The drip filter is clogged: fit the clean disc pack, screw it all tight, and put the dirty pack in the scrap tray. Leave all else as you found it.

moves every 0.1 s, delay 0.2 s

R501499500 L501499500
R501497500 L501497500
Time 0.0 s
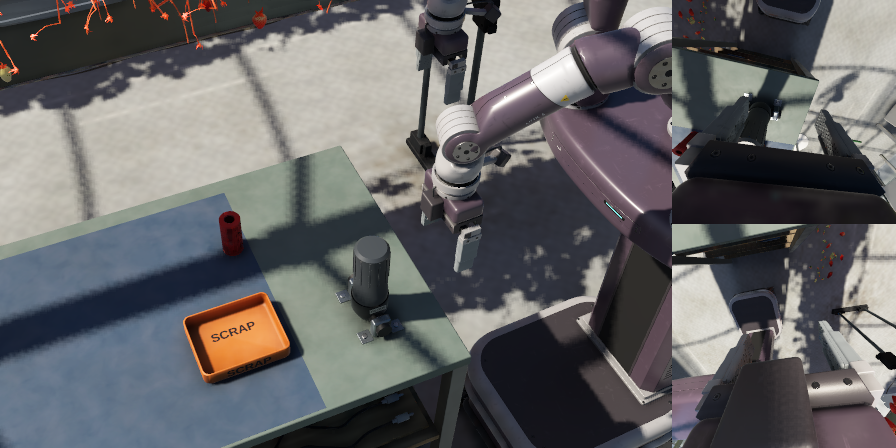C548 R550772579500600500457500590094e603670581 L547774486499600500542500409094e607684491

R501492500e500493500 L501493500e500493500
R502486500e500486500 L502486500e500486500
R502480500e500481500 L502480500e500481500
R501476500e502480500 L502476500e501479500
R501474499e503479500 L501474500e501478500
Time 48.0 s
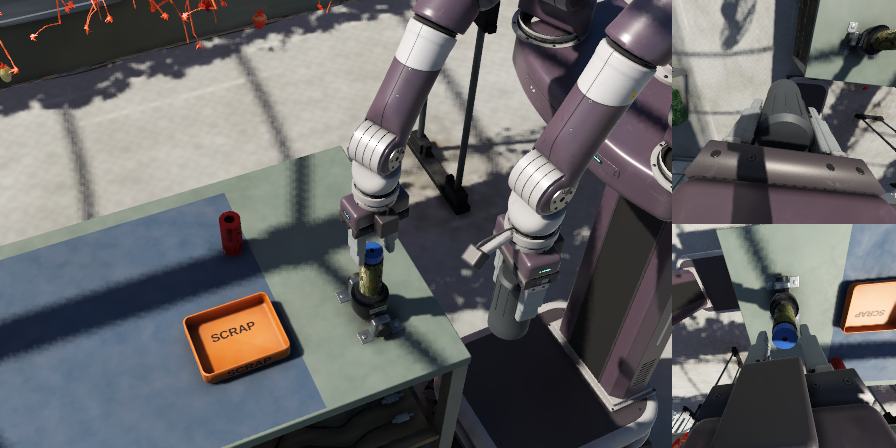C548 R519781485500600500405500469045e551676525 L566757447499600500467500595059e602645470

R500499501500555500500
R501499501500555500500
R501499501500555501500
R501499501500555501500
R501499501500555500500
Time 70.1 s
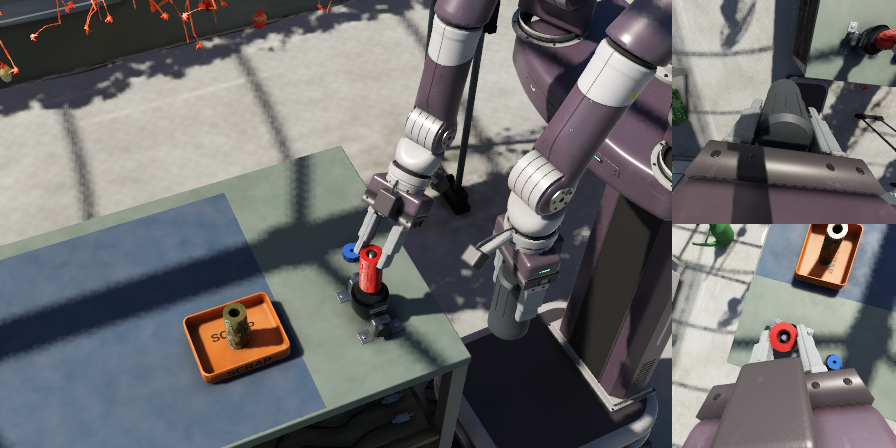C548 R518786485463582456423499564036e555674530 L566757447500600500467500595059e602646470

R501499501
hold
R501499501500501500528
hold
hold
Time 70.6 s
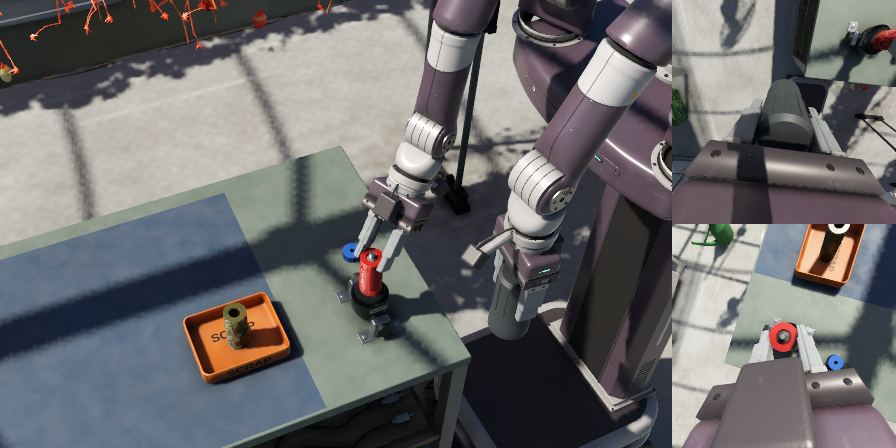C548 R518787485463582456423499564036e555675530 L566757447500600500467500595059e602646470

hold
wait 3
R507484508
R513471517501498500500
R508473526509493499500
R497484532518488498500
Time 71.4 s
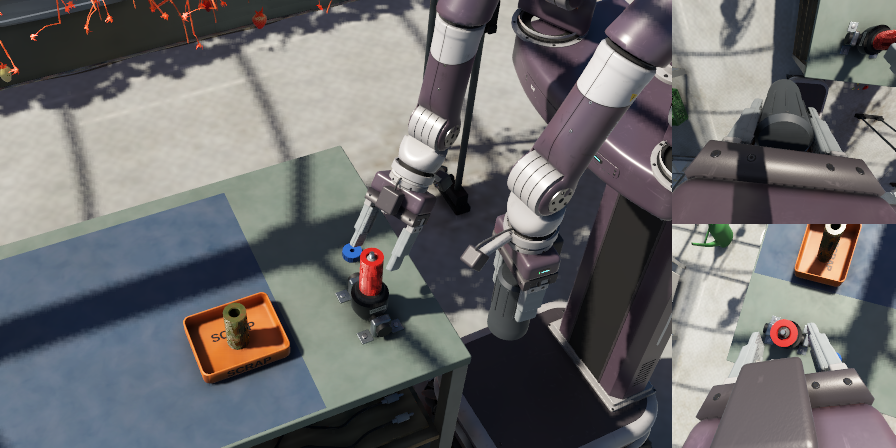C548 R521781488463582457423499564064e558668533 L565757447500600500467500595059e602646470

R488494532521485496500
R484503531522483494500
R484512530521480492500e480509505
R486519530519479491516e488508503 Le498498499
R491531525514481492500e475527497 Le497498498
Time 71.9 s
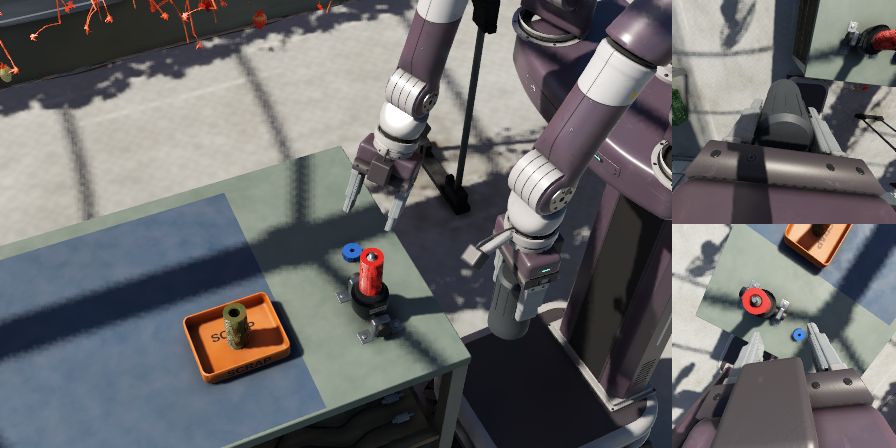C548 R516780504480596481407487535064e553664539 L565757447500600500467500595059e602646470

R494543520511482493500
R498550516508483494500
R499549513506485495500
R500543512504487495500
R500534510503490496500
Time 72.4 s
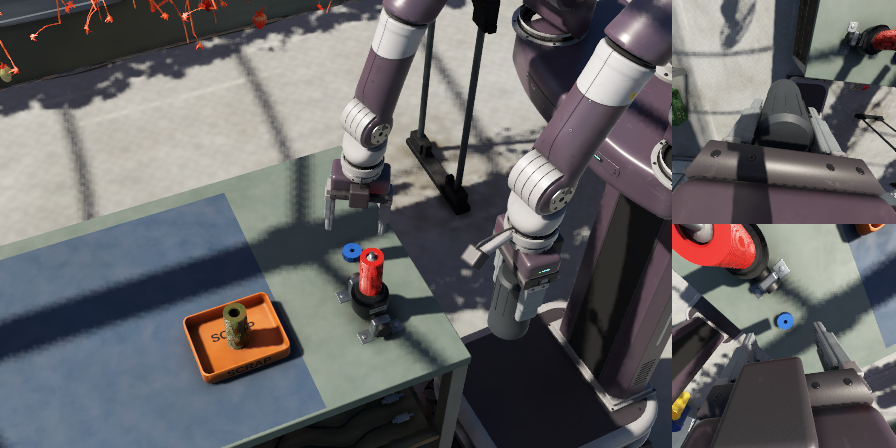C548 R512802514496600497400496500080e540684536 L565757447500600500467500595059e602645470

R500519506502494499500
R501505502
hold
hold
R500507501500500500481
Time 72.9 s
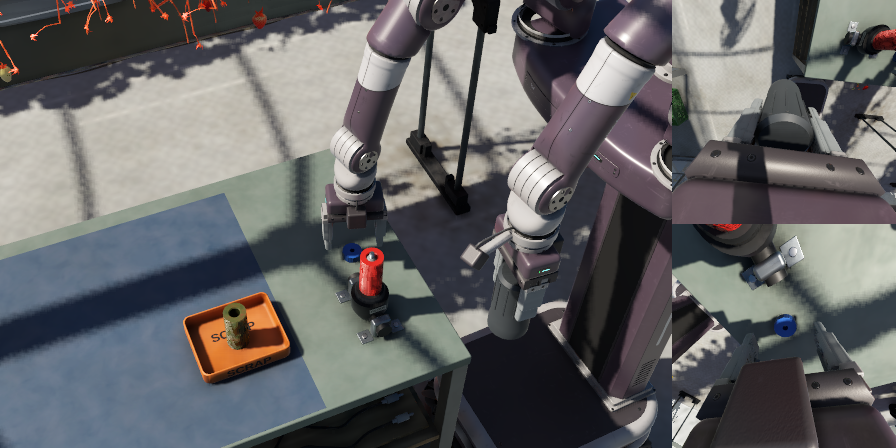C548 R512812517500600500400500490080e537692535 L566757447500600500467500595059e602645470

R499514501
R499516500
R500513500
R501507500
hold
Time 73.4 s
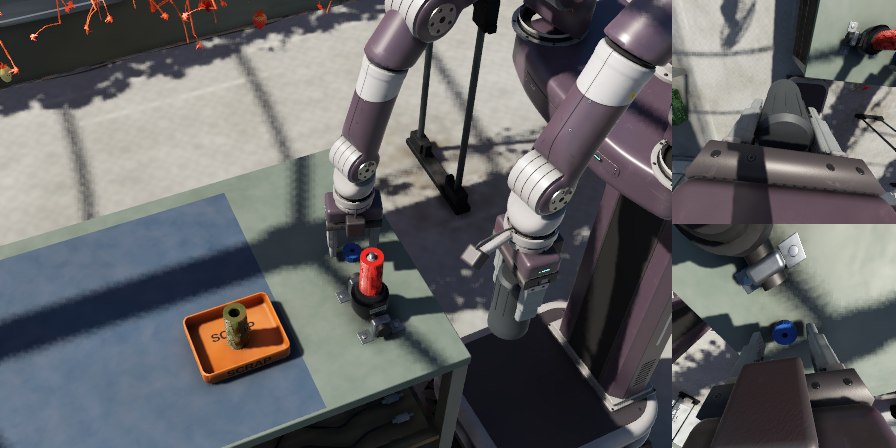C548 R511819517500600500400500490061e535698535 L565757447500600500467500595059e602645470

R501499501
R500499501
R500499501500501500460
R500499501500501500460
R501499501500500500460
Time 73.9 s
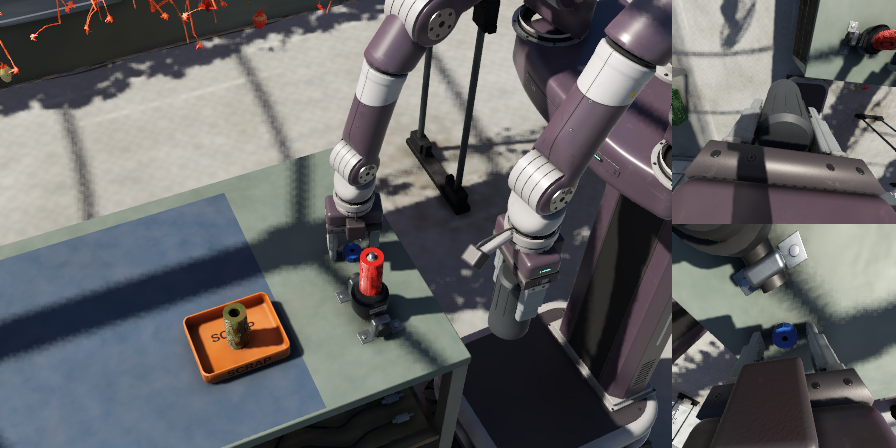C548 R511819516500600500400500490059e535699535 L566757447500600500467500595059e602645470

R501499501500500500490
R501499500500500500490
R500499500499500500490
hold
R501499501500500500500
hold
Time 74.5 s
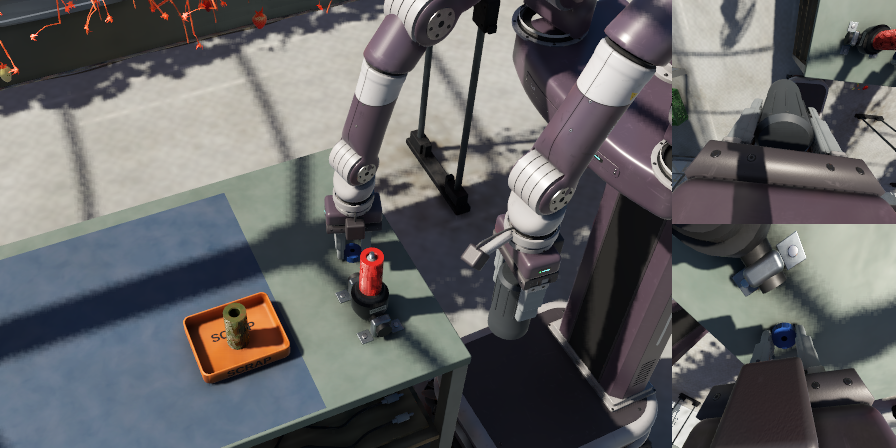C548 R511819516500600500400500491033e535699535 L566757447500600500467500595059e602645470

hold
hold
R501483500500491500500
R501465498500480500500
R502456494500471500500
R503455490500466500500
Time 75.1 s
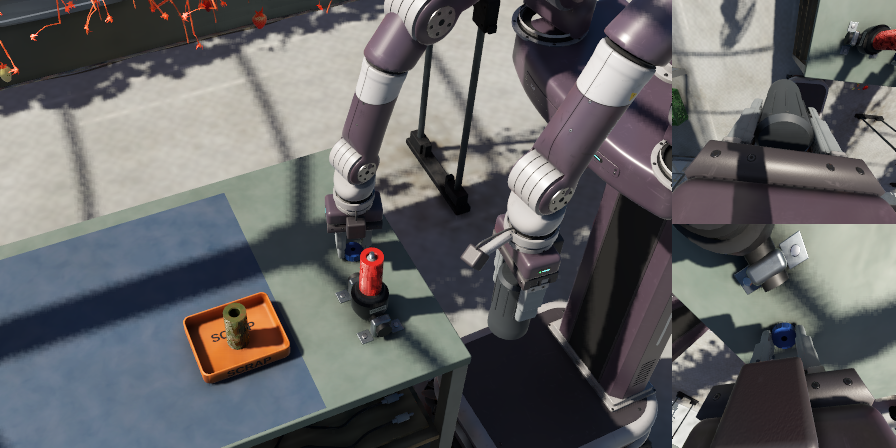C548 R511817516500600500401500486033e536696535 L565757447500600500467500595059e602645470

R504454486500461500500
R504455485500459499500
R504454484500457499500
R505455483501457499500
R505461480500456499500
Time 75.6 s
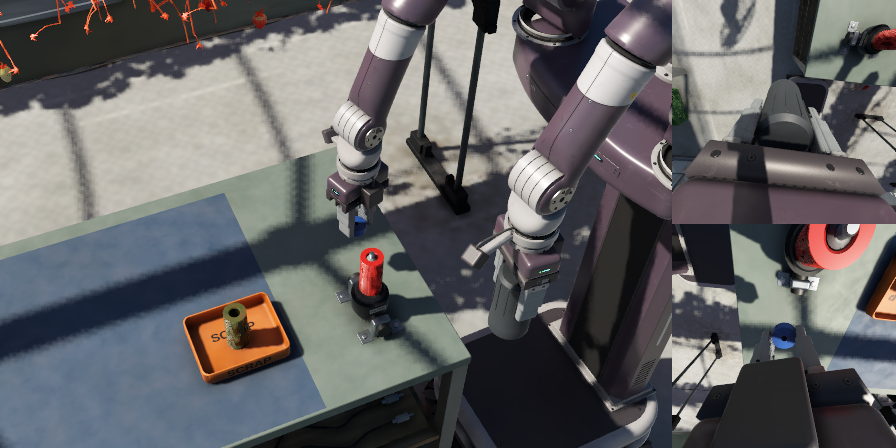C548 R513790509499600499437499423033e544673536 L566757447500600500467500595059e602645470

R506468475500454499500
R507480470500453500500
R508491466500453500500
R508499468499458499500
R507503472499464499500
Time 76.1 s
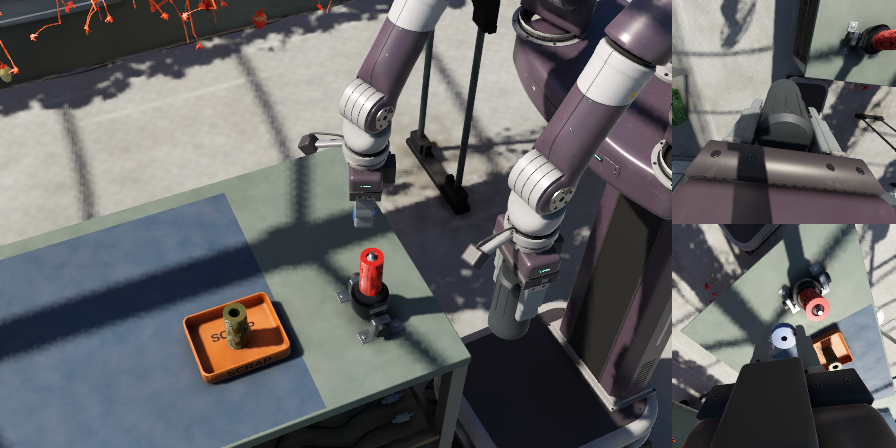C548 R516774498500600500509500400033e550667533 L566757447500600500467500595059e602645470

R505508482499477500500
R503511492499490500500
R502508499499497500500
hold
hold
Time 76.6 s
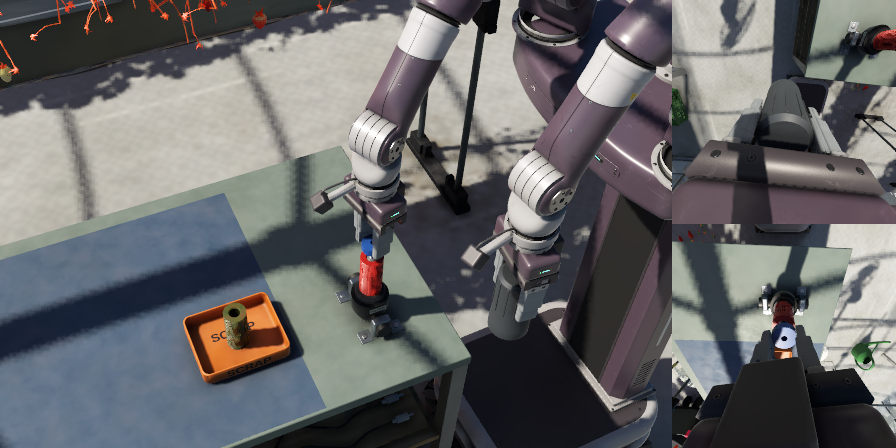C548 R519777485501600500560500420033e551674525 L566757447500600500467500595059e602645470

hold
hold
hold
R500499502
hold
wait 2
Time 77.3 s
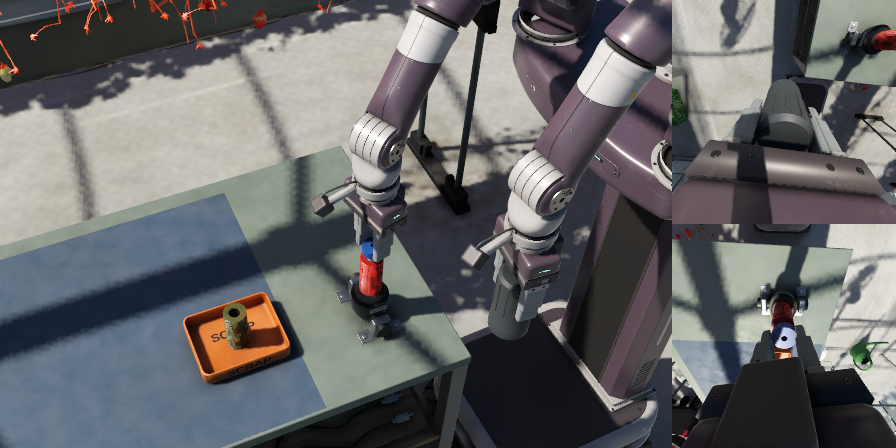C548 R519778485500600500560500420033e551674525 L566757447500600500467500595059e602645470

R501501501
R501503502500501500500
R500503502500508500500
R500503501500515501500
R501503501500518501500
R501503501500522500500
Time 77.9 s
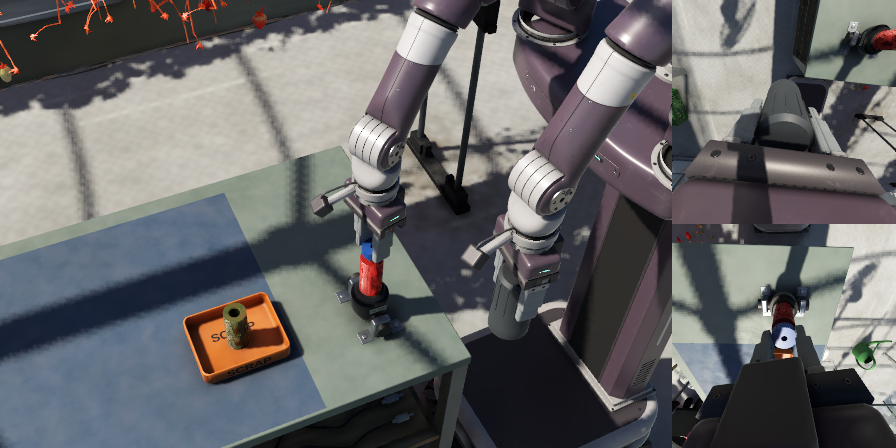C548 R519779485500600500553500415033e551675525 L566757447500600500467500595059e602645470

R501503501500534500500
R501502501500547500500
R501501501500553500500
R501500500500554500500
R501501500500555500500
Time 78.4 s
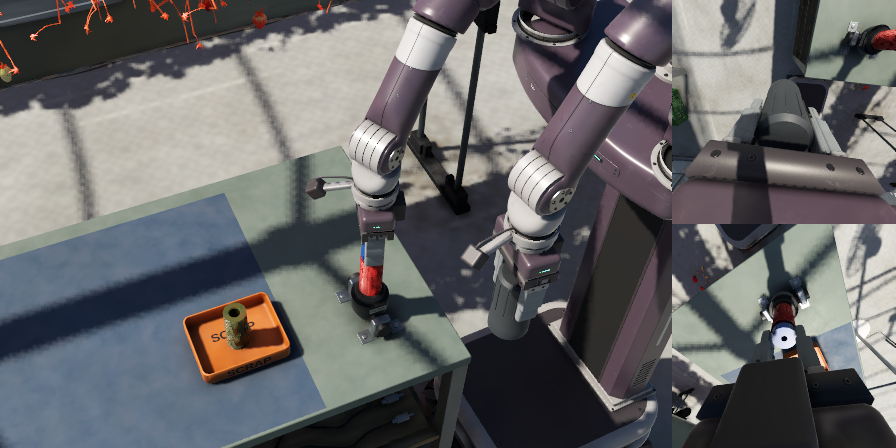C548 R519781485500600500490500400033e551676525 L565757447500600500467500595059e602645470

R501501500500551501500
R501501500500532501500
hold
R501501500500501500500
hold
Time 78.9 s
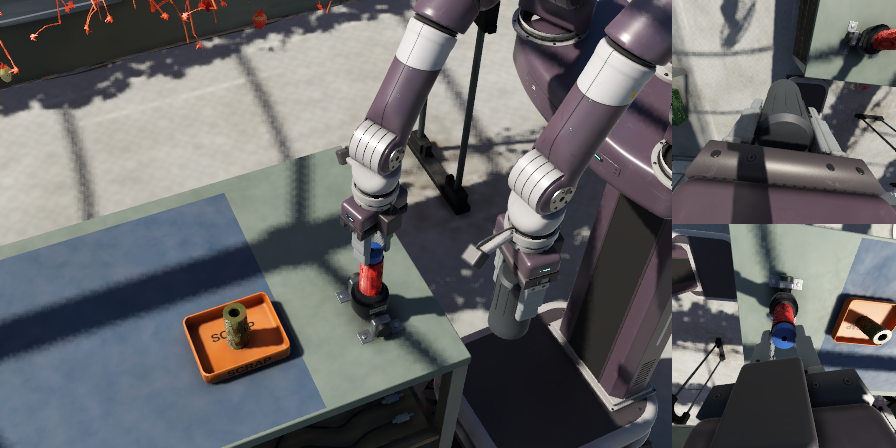C548 R519781485500600500423500437033e551676525 L566757448500600500467500595059e602645470

hold
R501501500500521500500
R500501500500543500500
R500501500500550500500
R500501500500551501500
R500501500500551501500
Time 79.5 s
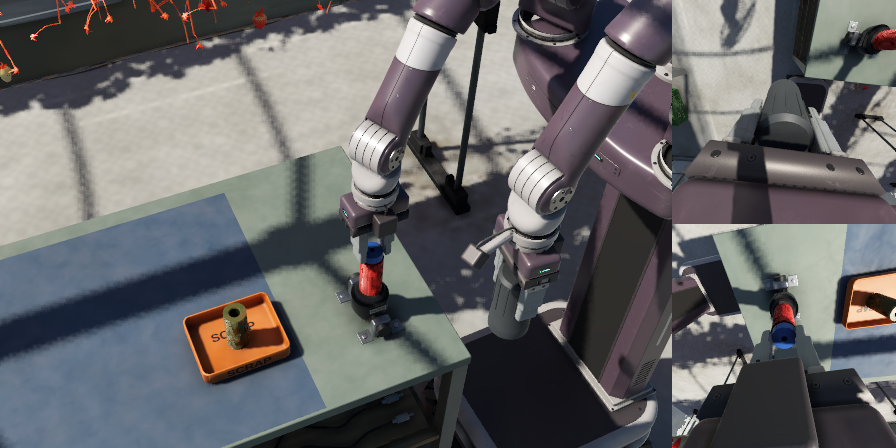C548 R519781485500600500403500475033e551676525 L566757447500600500467500595059e602645470

R500501500500552501500
R499501500500551501500
R499501500500550501500
R499501500500551501500
R499501501500551501500
